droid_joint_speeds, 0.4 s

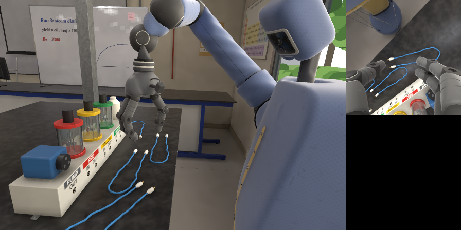R joints 135 16 -93 124 -71 40 144, 473 83 1223, 0 1 -100, 51 86 1, 71, tips 0 -54 177, 15 40 178, -15 40 178. Torso joints 648. Base. Camera 193 603 1446, 32 -90 -28, -94 -35 4

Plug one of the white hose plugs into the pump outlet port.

[-0.05, 0.36, -0.44, 0.17, 0.10, -0.26, 0.13, 0.73, 0.000, 0.038, 0.000, 0.000, -0.018, 0.000, 0.000, -0.018, 0.000, 0.001, 0.000, 0.000, 0.000]
